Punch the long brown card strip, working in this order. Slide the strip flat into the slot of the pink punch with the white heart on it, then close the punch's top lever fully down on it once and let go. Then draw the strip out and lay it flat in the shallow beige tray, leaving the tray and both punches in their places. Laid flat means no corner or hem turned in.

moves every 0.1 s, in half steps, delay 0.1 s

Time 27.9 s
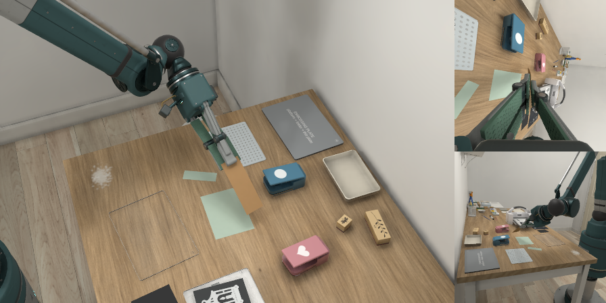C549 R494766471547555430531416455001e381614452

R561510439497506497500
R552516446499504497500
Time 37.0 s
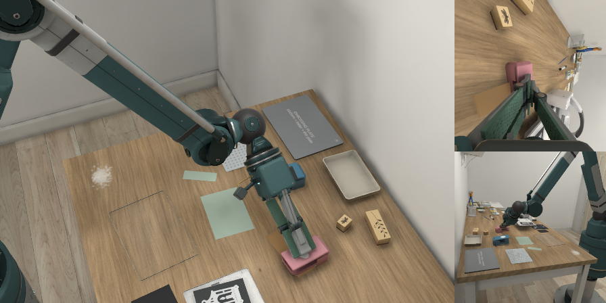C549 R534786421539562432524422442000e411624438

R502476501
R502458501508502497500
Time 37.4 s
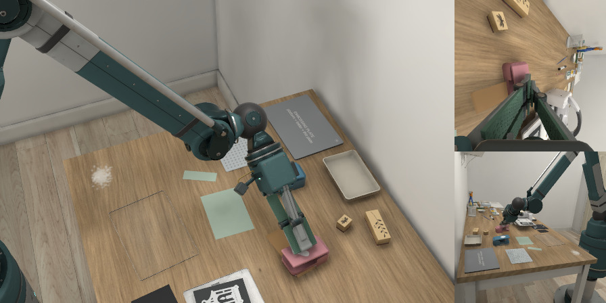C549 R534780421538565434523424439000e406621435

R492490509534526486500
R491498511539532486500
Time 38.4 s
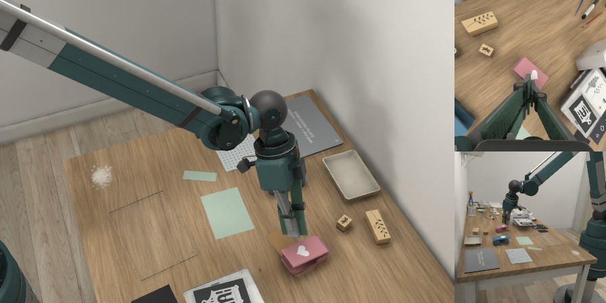C549 R528777427519592467459477412000e393613424

R489500510532544503500
R489500510530546506500
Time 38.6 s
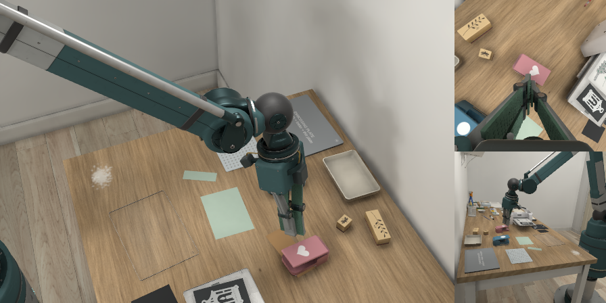C549 R527777429514596475445487417000e393613422

R488500512529546508500
R491500511527544509500
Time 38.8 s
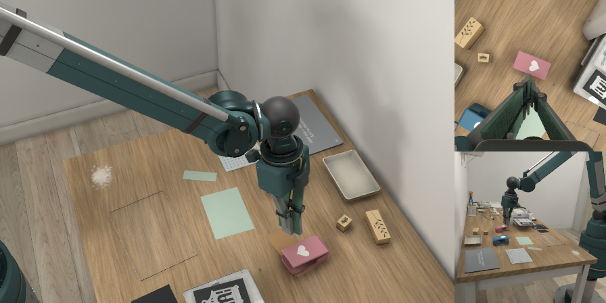C549 R526777430509598484431494427000e393613420

R492500509522534509500
R493502506517524507500
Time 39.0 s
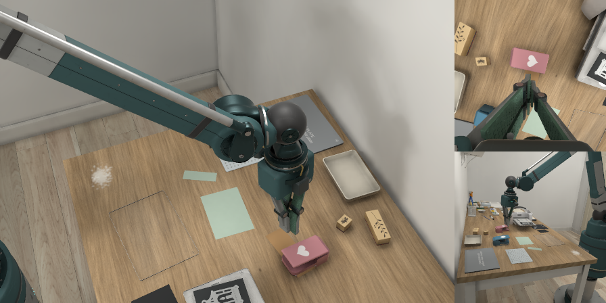C549 R525777431504600493420499440000e394613418

hold
R500500500
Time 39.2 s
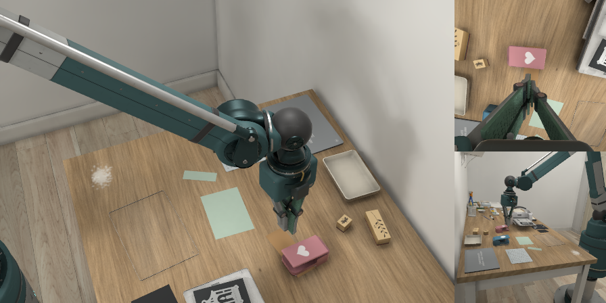C549 R524777432501600499415500448000e395613417

hold
hold
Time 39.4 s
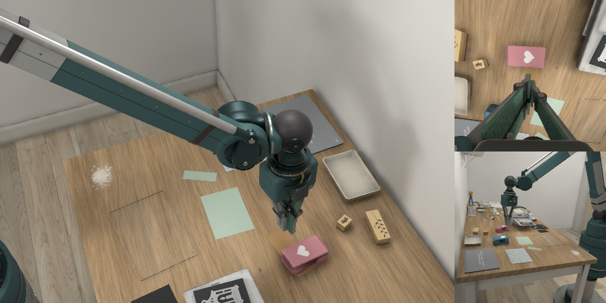C549 R524777432500600500414500449000e395613417

R500500500500502500500
hold
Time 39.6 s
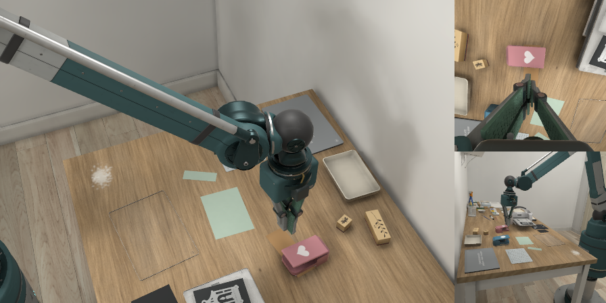C549 R524777432500600500414500449000e395613417

hold
R498506499500500500540
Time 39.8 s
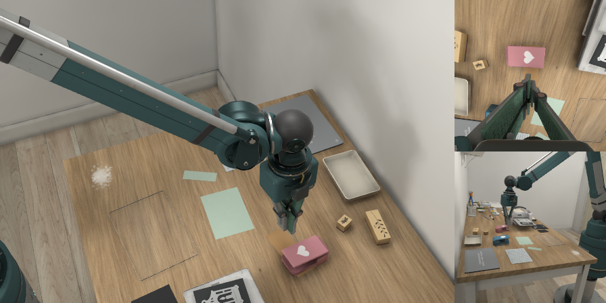C549 R524777432500600500414500450000e395613417

R498514499500500500540
R500522500500500500540
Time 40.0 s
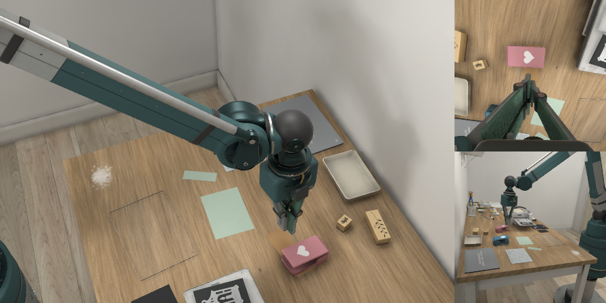C549 R524777432500600500414500450000e395613417

R502526501500500500540
R500528500500502500540
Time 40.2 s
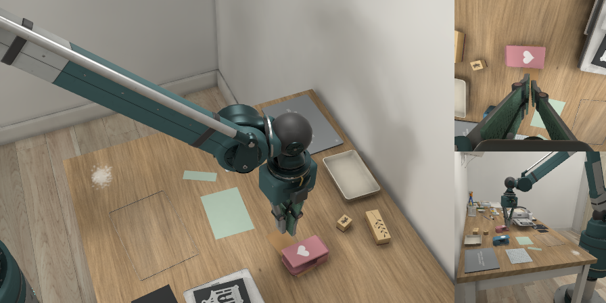C549 R524780432500600500414500450012e397614417

R498528499499502502525
R500526500
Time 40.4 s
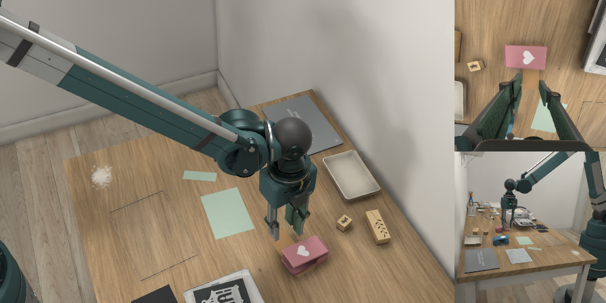C549 R524783432500600500413500450051e399615417

R502528501
R500528500
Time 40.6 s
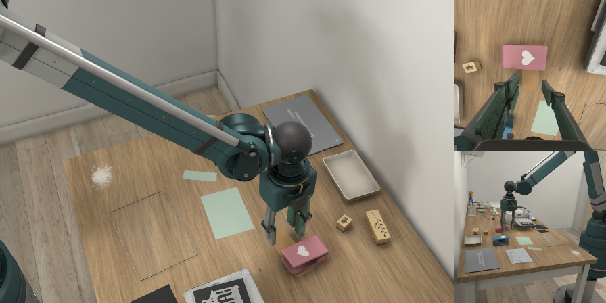C549 R524786432500600500413500450058e401616418

R500526500500502500500
R500522500
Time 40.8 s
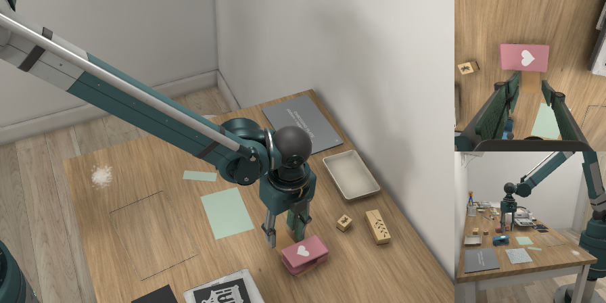C549 R524789432500600500413500450058e403617418

R500522500
R500516500
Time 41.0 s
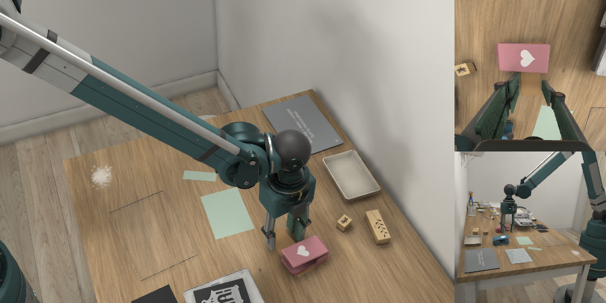C549 R524792432500600500413500451058e405618418

R500510500
R500504500
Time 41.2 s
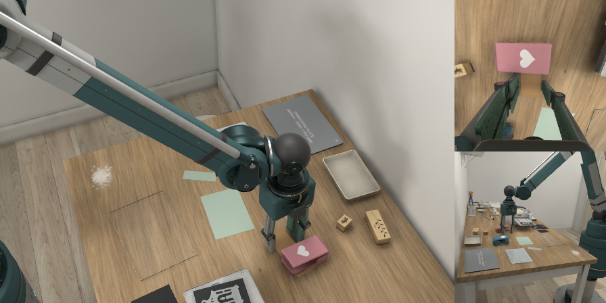C549 R524794432500600500413500451058e406619418

R500502500
hold
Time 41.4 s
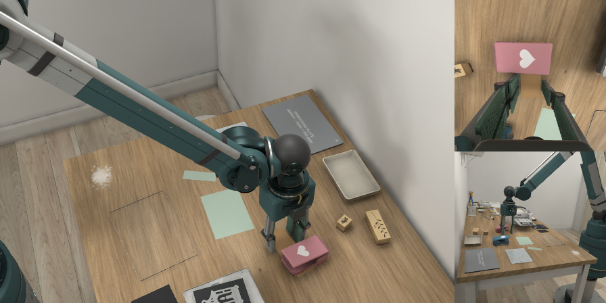C549 R524794432500600500413500451058e406619418

hold
R500500500500500500492
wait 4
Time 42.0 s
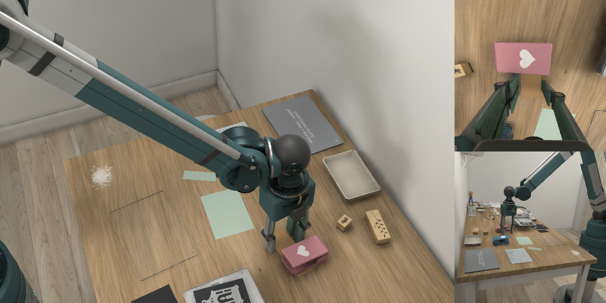C549 R524795432500600500413500451058e407619418

hold
hold
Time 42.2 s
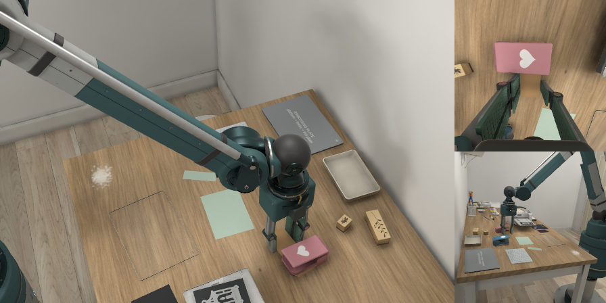C549 R524795432500600500413500451051e407619418

hold
R497500507
R490500518
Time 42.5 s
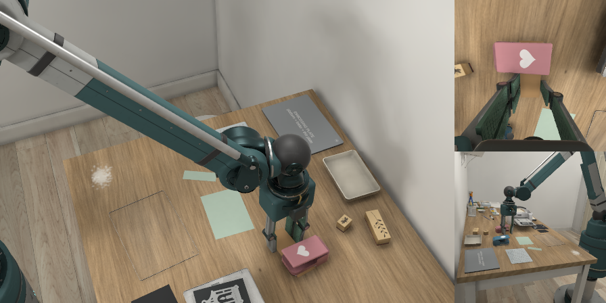C549 R524795432500600500413500451051e407619418

R483500530
R478498541
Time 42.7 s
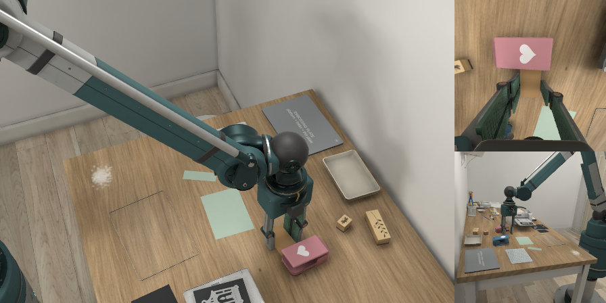C549 R523795435500600500413500451051e406619419

R472498549
R472498549
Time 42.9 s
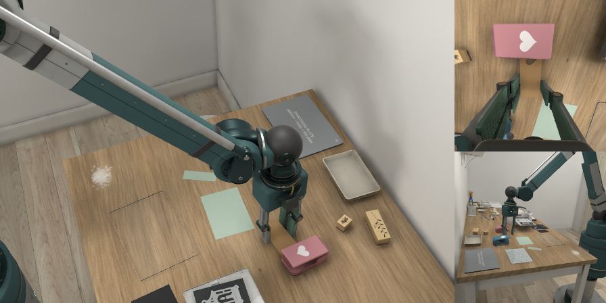C549 R520794440500600499413500451051e404618420

R476488546
R480474537504500502500
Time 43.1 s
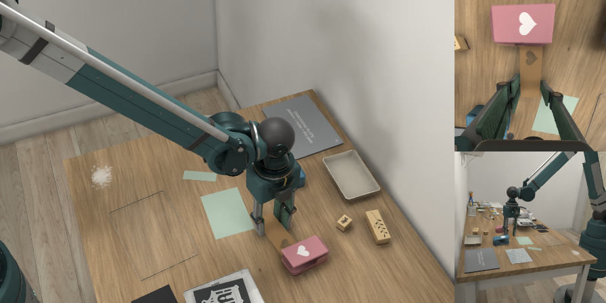C549 R517794445500600499413500451051e402617423

R484450526
R493434517504500502500
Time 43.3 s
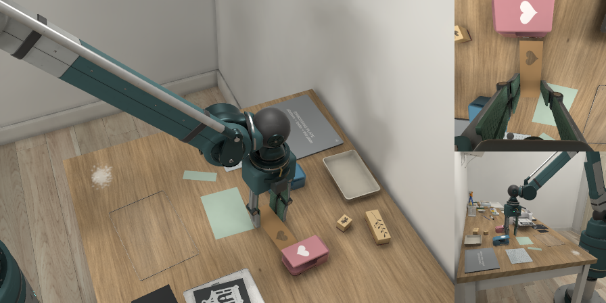C549 R515790449500600500413500451051e399616424

R509434519
R528448525504502502500
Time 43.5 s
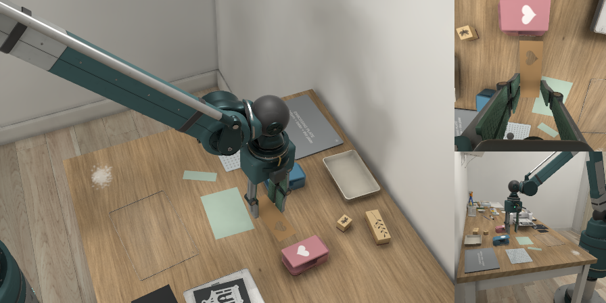C549 R514782451499600500413500451051e394613423

R551468537504506502500
R570486545502508501500
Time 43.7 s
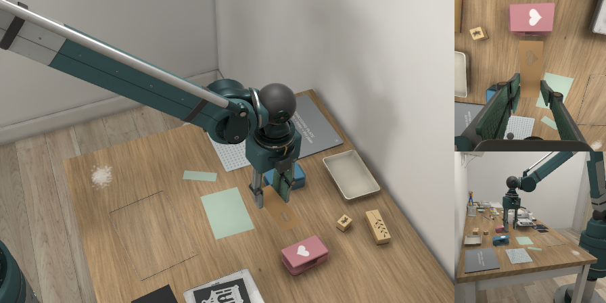C549 R518777454499600501412499452051e393613423

R582498553502508501500
R583500555503508499500
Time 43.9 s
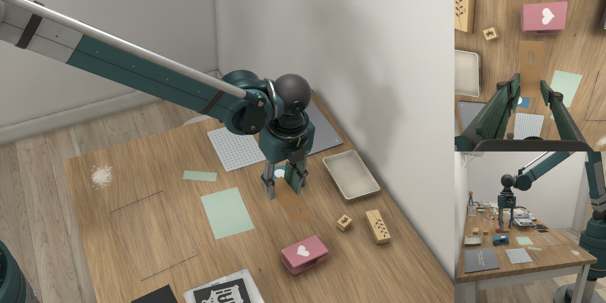C549 R526776459498600501411499455051e397615425

R583502555503508497500
R583502555503508497500
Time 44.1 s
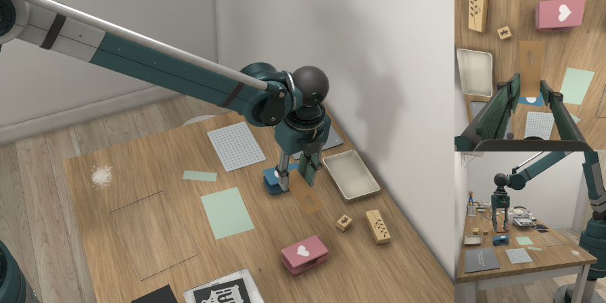C549 R535776466497600502409498458051e405619428

R584502553503508497500
R583502555503508497500
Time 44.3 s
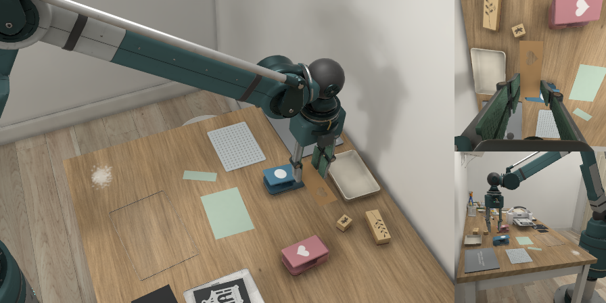C549 R544776472497600502408498461051e411623431

R583506555503508497500
R579512554503508497500
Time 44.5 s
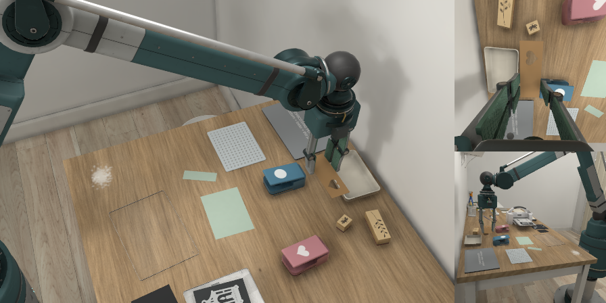C549 R553776478497600503407498463051e418628434

R572524546503506497500
R561532540503504497500
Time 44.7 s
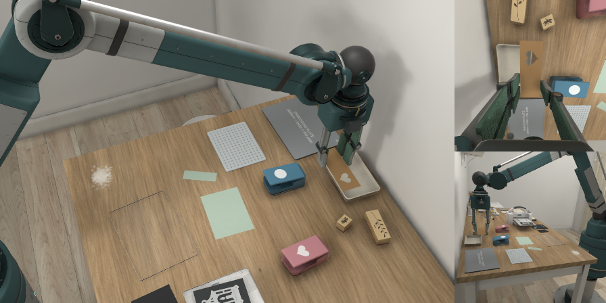C549 R561778484497600503406498466051e425634437

R545532528503504497500
R528522516
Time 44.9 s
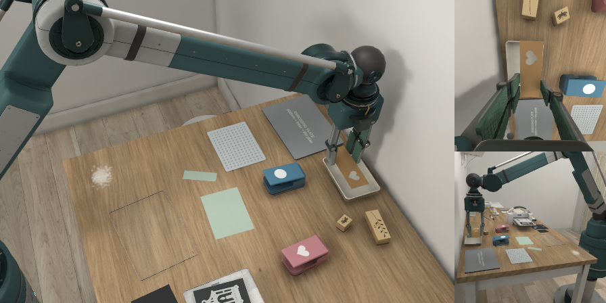C549 R567781488496600504406498467051e431639440

R513510506502502496500
R506504502
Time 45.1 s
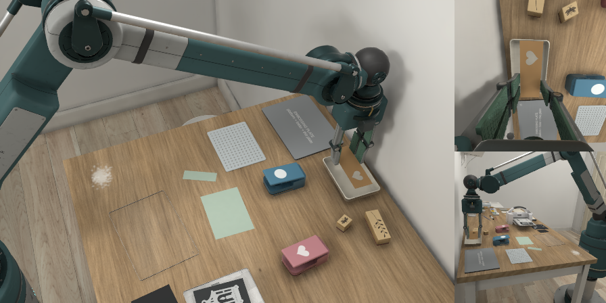C549 R570783489497600504405498468051e434642441

hold
R500500500502500496500
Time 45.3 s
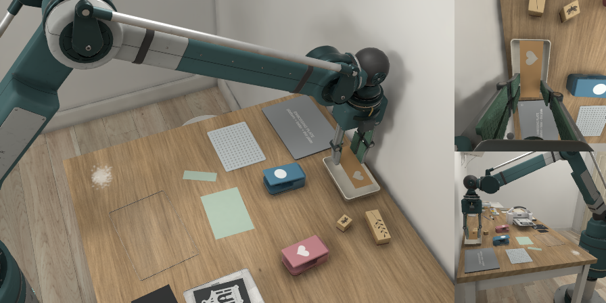C549 R570783489497600505405499469051e434642441

hold
hold
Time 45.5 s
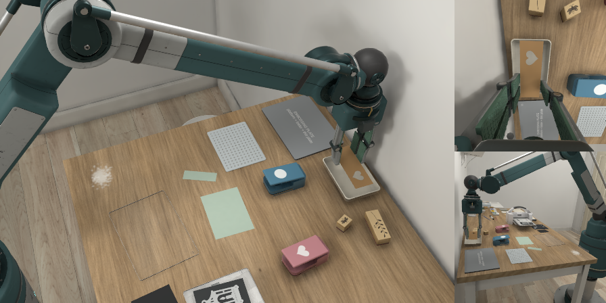C549 R570783489499600505405500468051e433642441

hold
hold
R503510499
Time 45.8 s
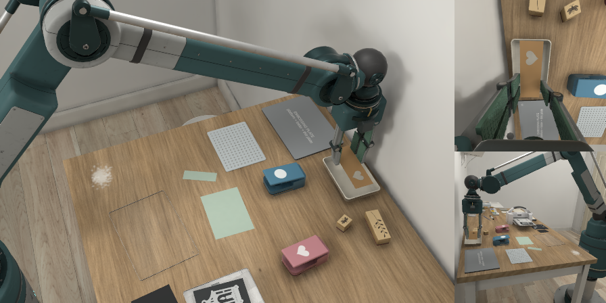C549 R570783489499600505405501468051e433642441

R503520497
R503530497501500503500
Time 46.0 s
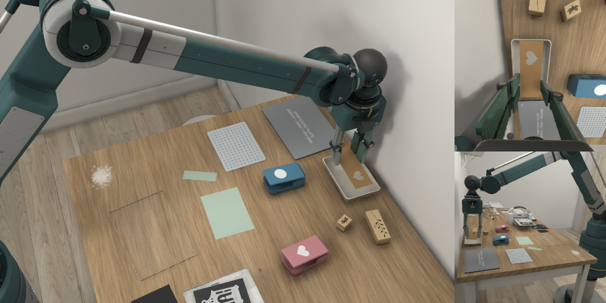C549 R570784489499600505405501468051e433642441

R501532498
R503530499
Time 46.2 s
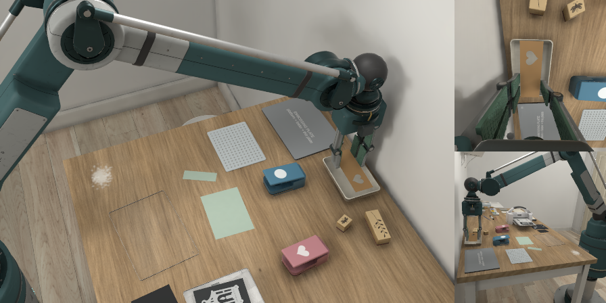C549 R570787489498600506405500468051e435643441

R500522500
R500518500
